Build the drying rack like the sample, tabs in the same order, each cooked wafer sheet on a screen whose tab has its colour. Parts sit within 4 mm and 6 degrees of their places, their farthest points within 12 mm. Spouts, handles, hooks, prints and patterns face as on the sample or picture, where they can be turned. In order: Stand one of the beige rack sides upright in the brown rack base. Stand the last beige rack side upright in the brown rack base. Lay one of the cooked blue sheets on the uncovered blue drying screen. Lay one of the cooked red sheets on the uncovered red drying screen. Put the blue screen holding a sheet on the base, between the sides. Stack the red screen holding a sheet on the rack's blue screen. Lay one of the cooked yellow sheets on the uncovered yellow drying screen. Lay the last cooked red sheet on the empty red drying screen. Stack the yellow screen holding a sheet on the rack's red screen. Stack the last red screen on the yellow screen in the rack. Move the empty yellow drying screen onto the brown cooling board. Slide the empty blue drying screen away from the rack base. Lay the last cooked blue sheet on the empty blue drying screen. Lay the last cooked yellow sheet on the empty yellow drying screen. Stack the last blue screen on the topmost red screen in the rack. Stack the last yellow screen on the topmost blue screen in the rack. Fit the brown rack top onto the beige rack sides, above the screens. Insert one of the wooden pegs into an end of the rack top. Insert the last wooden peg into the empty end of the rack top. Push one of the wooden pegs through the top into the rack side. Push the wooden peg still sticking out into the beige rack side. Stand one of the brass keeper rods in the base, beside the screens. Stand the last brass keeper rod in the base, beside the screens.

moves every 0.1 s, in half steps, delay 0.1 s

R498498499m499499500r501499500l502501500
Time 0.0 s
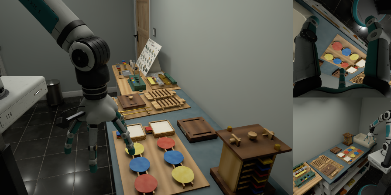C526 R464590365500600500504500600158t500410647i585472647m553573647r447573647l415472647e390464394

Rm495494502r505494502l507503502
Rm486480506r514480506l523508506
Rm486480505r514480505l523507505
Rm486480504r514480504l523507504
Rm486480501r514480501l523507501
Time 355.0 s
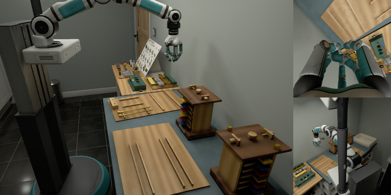C526 R538586567503600504475497597021t500482646i519494647m490487617r488516647l483494647e439493552

R483514489504512506500
R465534474512526513500
R446554458519544522500
R429566451523558530500
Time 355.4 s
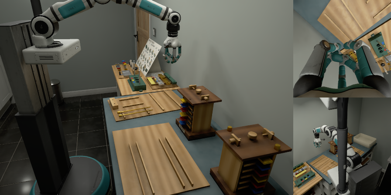C526 R535590565498600507484493598021t500482646i519494647m490487617r488516647l483494647e440494551

R418570451525566535500
R415566454525570535500
R417558459524572537500
R419550465524572539500
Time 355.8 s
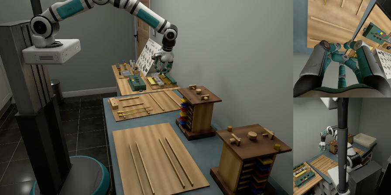C526 R519604555483594529534478591021t500482646i519494647m490487617r488516647l483494647e440494540

R422542470525570542500
R425536473523568541500
R430530475522568543500
R433524479522568543500
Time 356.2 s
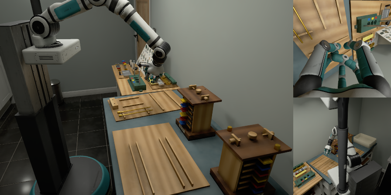C526 R502614550479581555581483556021t500482646i519494647m490487617r488516647l483494647e440495529

R437520480524568544500
R441516480523568545500
R446514479523566545500
R450510481523566545500
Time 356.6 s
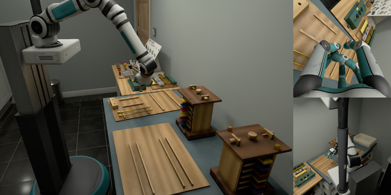C526 R489618546489564576599509507021t500482646i519494647m490487617r488516647l483494647e437497518

R451508481525566546500
R454506480527564547500
R457506477530562546500
R460506476530562546500
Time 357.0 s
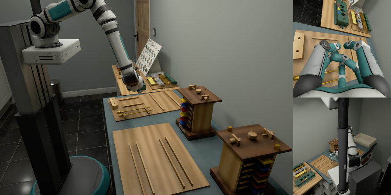C526 R480620542510549587583544466021t500482646i519494647m490487617r488516647l483494647e433498507

R463510475530562546500
R463514473531562546500
R462520470534562545500
R461526468534562545500
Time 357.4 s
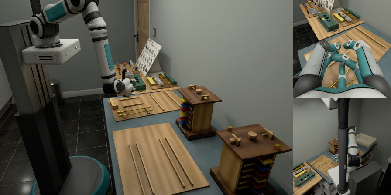C526 R473622536536537586540577450021t500482646i519494647m490487617r488516647l483494647e429500497

R459534467537562544500
R457540468537562542500
R455548468537562542500
R450552468537560542500
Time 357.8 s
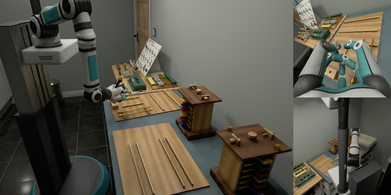C526 R465629528562532572490594466021t500482646i519494647m490487617r488516647l483494647e423507486

R443556470540560541500
R440556473539562538500
R438554478537560538500
R437550484536554535500
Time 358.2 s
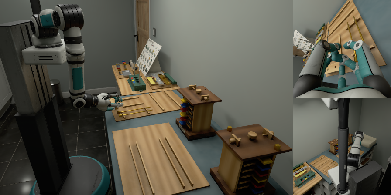C526 R455641521579536549455589507021t500482646i519494647m490487617r488516647l483494647e416518476

R448540491529542526500
R464526495519530518500
R481512499509516510500
hold
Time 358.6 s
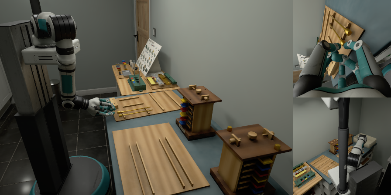C526 R445650517584544532446574539021t500482646i519494647m490487617r488516647l483494647e410526470

hold
hold
hold
hold
hold
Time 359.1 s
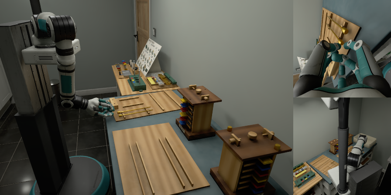C526 R443651517584546529446572544021t500482646i519494647m490487617r488516647l483494647e410527470

hold
R501500503
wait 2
R498498499
R506502500
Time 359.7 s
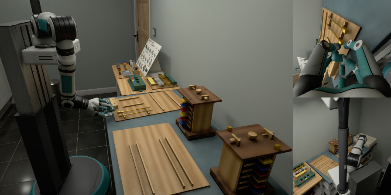C526 R444651517584546529446572543021t500482646i519494647m490487617r488516647l483494647e411527471

R520510503
R529516507
R531514510
R529506509499502497500
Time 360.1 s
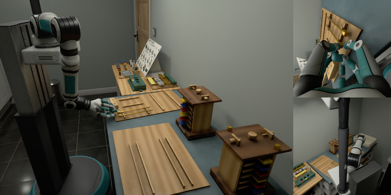C526 R447653518584546529446572544021t500482646i519494647m490487617r488516647l483494647e415528474

R522502509
R513500505500500500500
hold
hold
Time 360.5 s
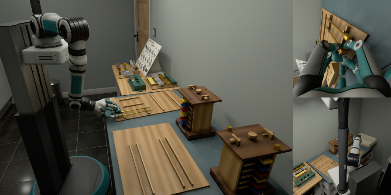C526 R453654520584545529446572544021t500482646i519494647m490487617r488516647l483494647e421529479

R497500501
hold
Rt500502501i490503500r506492500l502501500
hold
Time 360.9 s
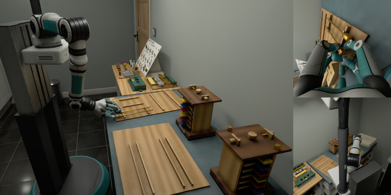C526 R453654520584545529446572544021t500482646i519494647m490487617r488516647l483494647e421529479

Rt500502500
Ri493502499r503496499
Rt500502498i490504496r505493497
Rt500502498i487505494r508491495
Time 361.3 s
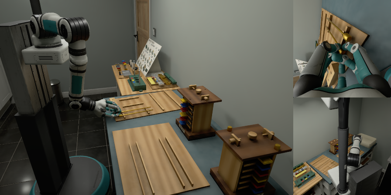C526 R453654519584545529446572544015t500483647i513495649m490487617r491511648l484495647e421529479

Rt500503497i484506491r510488493l501500499
Rt500503498i483507489r512487491l502500498
Rt500504498i483507489r514485488l503500497
hold
hold
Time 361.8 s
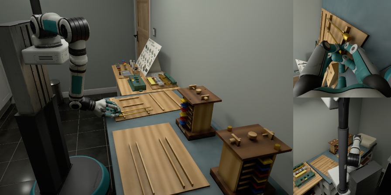C526 R453654519584545529446572544014t500485645i512496649m490487617r492510649l485495646e421529479

R500490500499500504500
R503480497496498509500
R507468494494496517500
R508462495492494521500
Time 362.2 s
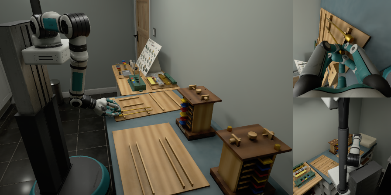C526 R453653519583548529444571543014t500485645i512495649m490487617r492510649l485495645e422525480

R511452494492494527500
R515444495490494531500
R520438497487492534500
R527438497484490535500
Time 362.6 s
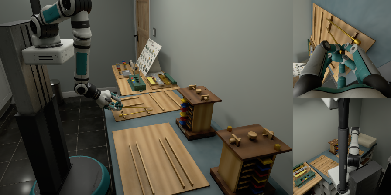C526 R456642518568567528427560534014t500485645i512495649m490487617r492510649l485495645e424503489

R536434495484486537500
R544434491484480537500
R542446491487480529500
R536460490490482522500
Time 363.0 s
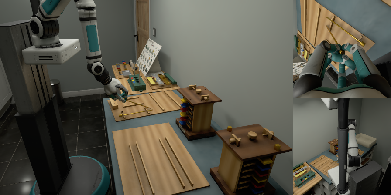C526 R463631517548584526413544521014t500485645i512495649m490487617r492510649l485495645e420477508

R530468488489484517500
R531470486487486517500
R530472494491486513500
R528476500493484512500
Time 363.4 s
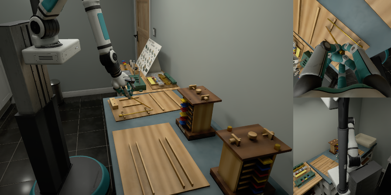C526 R471623514531592522405531504014t500485645i512495649m490487617r492510649l485495645e417471515

R525478501491484513500
R529476498489484513500
R534474500486480514500
R542472503485476516500
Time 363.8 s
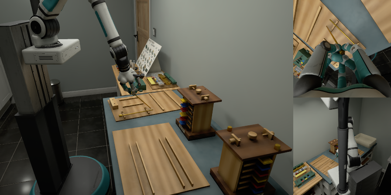C526 R476619514521596519403523493014t500485645i512495649m490487617r492510649l485495645e418469520

R549470506480472518500
R553466512475466520500
R562460522467454519500
R571454534462442520500
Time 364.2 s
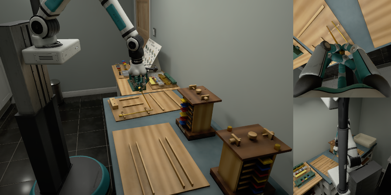C526 R488612516504600505406505466014t500485645i512495649m490487617r492510649l485495645e422470527

R563452548459436516500
R549452557459434512500
R533450560464440505500
R518450554470450501500
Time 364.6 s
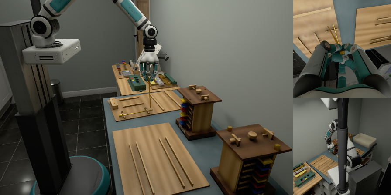C526 R501602526498597475433480429014t500485645i512495649m490487617r492510649l485495645e426473541

R508458542477462500500
R502470529483474500500
R501484513491486501500
R499494504497494501500
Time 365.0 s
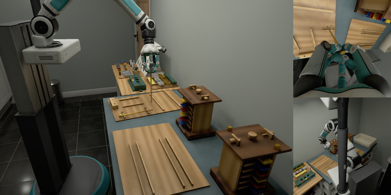C526 R503594535506592460452468418014t500485645i512495649m490487617r492510649l485495645e423470550

hold
hold
hold
hold
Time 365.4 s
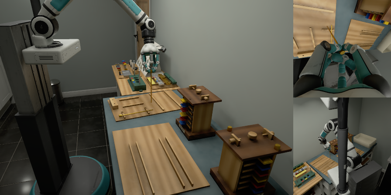C526 R503594535506591460453467418014t500485645i512495649m490487617r492510649l485495645e422470551

R495498496
R496498494
hold
hold
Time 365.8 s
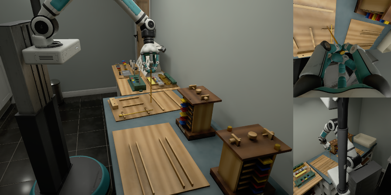C526 R503594534506591460453467418014t500485645i512495649m490487617r492510649l485495645e422469550

hold
B501497500
B504488500
B508474500
B513459500
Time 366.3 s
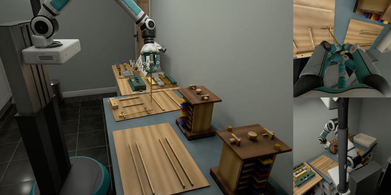C526 R504593532506591460453467418014t500485645i512495649m490487617r492510649l485495645e423469548

B516449500
B517446500
B516449500
B513457500
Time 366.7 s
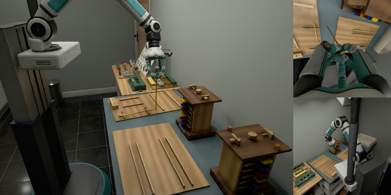C526 R510594508506592460453467418014t500485645i512495649m490487617r492510649l485495645e429470528

B509470500
B505486499
hold
R497498507498500499500
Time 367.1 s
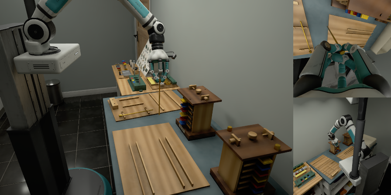C526 R513594497506592460453468418014t500485645i512495649m490487617r492510649l485495645e432469514

hold
hold
hold
hold
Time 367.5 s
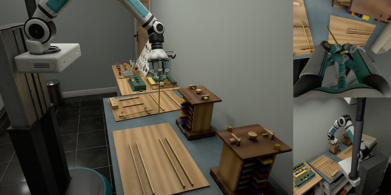C526 R513594499506591460453467418014t500485645i512495649m490487617r492510649l485495645e432469515

R498498499
hold
hold
R503478497500496500500
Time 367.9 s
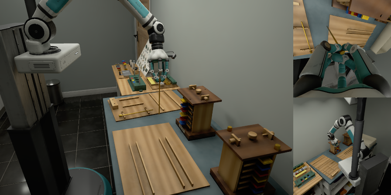C526 R513594498506591460453467418014t500485645i512495649m490487617r492510649l485495645e432470515

R512454496500492500500
R523428496500486500500
R529408496500482500500
R536386497500478500500
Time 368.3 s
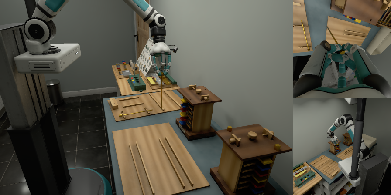C526 R516585498508591460458467416014t500485645i512495649m490487617r492510649l485495645e430467514

R540374496500474500500
R549372495500470500500
R560380493500464500500
R582402493500452500500
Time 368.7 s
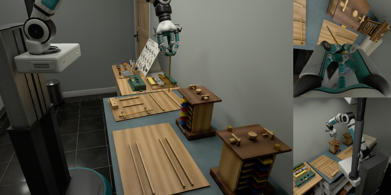C526 R528557498517591463478467408014t500485645i512495649m490487617r492510649l485495645e423461513

R599430493500440500500
R609462490500434500500
R609482489498434499500
R605494489499436497500
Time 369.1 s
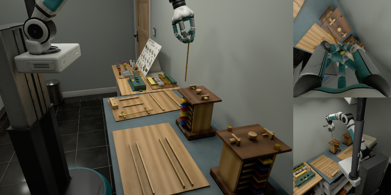C526 R550544498531591474519467408014t500485645i512495649m490487617r492510649l485495645e429466510

R598498491499442497500
R578506492499452497500
R556516494499462497500
R529526496499478497500
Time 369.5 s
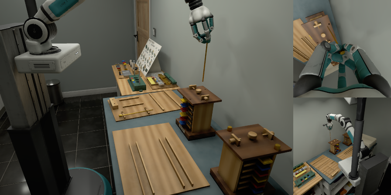C526 R570545497539591487553466422014t500485645i512495649m490487617r492510649l485495645e442480507

R508534497501492498500
R496522499
R494508498
hold
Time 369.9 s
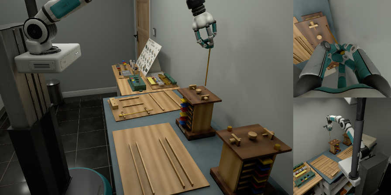C526 R572550497540591489558466426014t500485645i512495649m490487617r492510649l485495645e445485506

hold
hold
R498502495
R498504493
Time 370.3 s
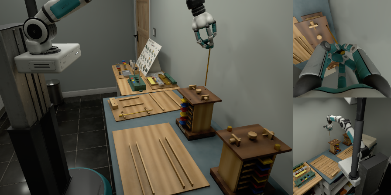C526 R572550497541591489558466426014t500485645i512495649m490487617r492510649l485495645e445484506

R499506491
R498508493
R497508497
R496506499
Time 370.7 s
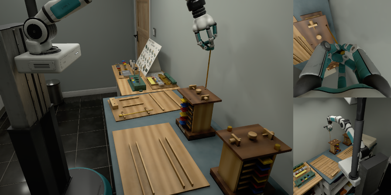C526 R573552496540591489558466426014t500485645i512495649m490487617r492510649l485495645e446485505

R496506499
R496504499
R496502499
R496502499
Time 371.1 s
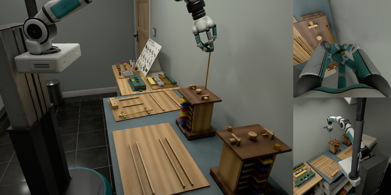C526 R573554496540591489558466426014t500485645i512495649m490487617r492510649l485495645e446486505

R496502499
R496502499
R496502499
R497504497
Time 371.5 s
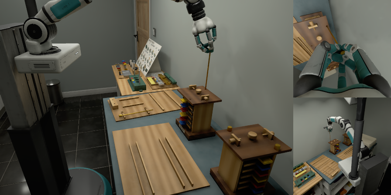C526 R573555496541591489558466426014t500485645i512495649m490487617r492510649l485495645e446486505

hold
R496500499
R496498499
hold
hold
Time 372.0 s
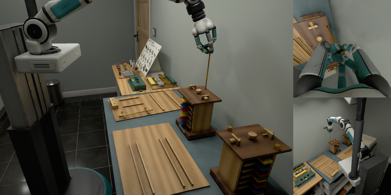C526 R573556496540591489558466426014t500485645i512495649m490487617r492510649l485495645e446486505

R496516499
R496536499
R496554499
R497564497
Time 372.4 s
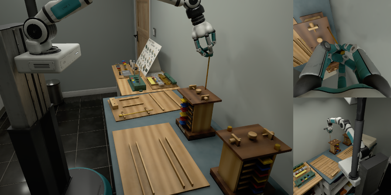C526 R573561496540591489558466426014t500485645i512495649m490487617r492510649l485495645e446487505

R497578497
R497580497
R496574499
R496562499
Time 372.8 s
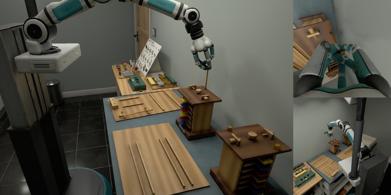C526 R573576496540591489558466426014t500485645i512495649m490487617r492510649l485495645e449491505

R496556499
R496554499
R496550499
R497540497
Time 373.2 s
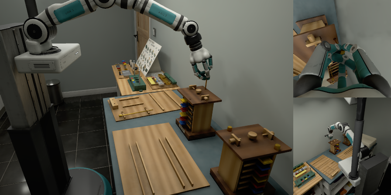C526 R573591496540591489558466426014t500485645i512495649m490487617r492510649l485495645e451497505

R497532497
R496526499
R496514499
hold
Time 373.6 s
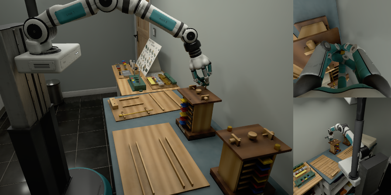C526 R573598496540591489558466426014t500485645i512495649m490487617r492510649l485495645e453501505

hold
hold
R498498499
hold
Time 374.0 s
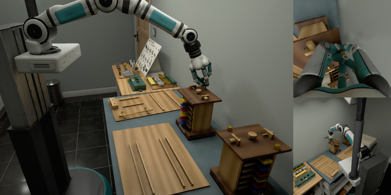C526 R573598495541591489558466426014t500485645i512495649m490487617r492510649l485495645e453501505

hold
R497498497
R497500497
R497504497
R496504499
